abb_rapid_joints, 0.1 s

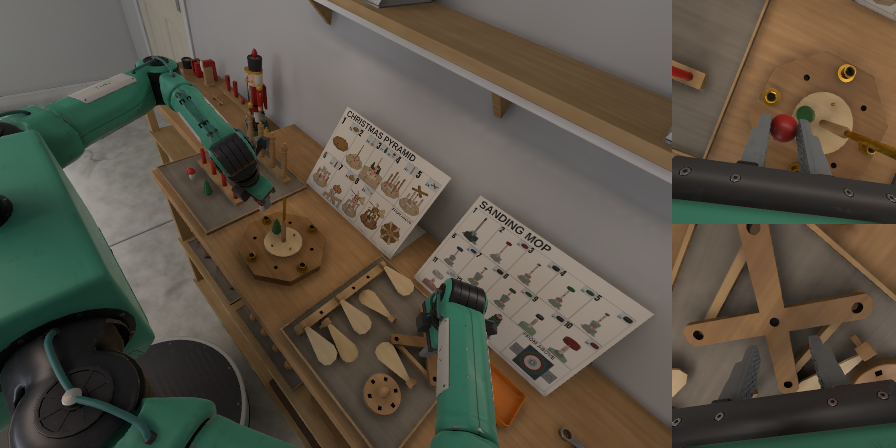R joints 85 61 -95 91 -93 80 -105, 609 -427 56, 1 0 -100, -70 -71 -1, 52. L joints 89 32 -89 126 68 -98 105, 495 94 158, 36 9 -93, 23 -97 0, 27. Torso joints 611. Base. Camera 181 -432 773, 52 42 -74, 74 -65 14
T_ROB_R: MoveAbsJ [84.9,61.5,-95.4,91.2,-92.9,79.5,-105.2], vmax, fine, tool0;
T_ROB_R: g_MoveTo 52.1;
T_ROB_L: MoveAbsJ [88.9,32.3,-88.7,126.0,68.4,-97.5,105.3], vmax, fine, tool0;
T_ROB_L: g_MoveTo 27.1;
Set_torso [611.4];
Set_base [0.0,0.0,0.0];

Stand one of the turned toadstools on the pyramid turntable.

T_ROB_R: MoveAbsJ [84.9,61.5,-95.4,91.2,-92.9,79.5,-105.1], vmax, fine, tool0;
T_ROB_L: MoveAbsJ [87.7,24.7,-88.9,123.7,67.5,-99.8,111.8], vmax, fine, tool0;
T_ROB_L: g_MoveTo 17.6;
Set_base [0.1,-0.1,0.0];
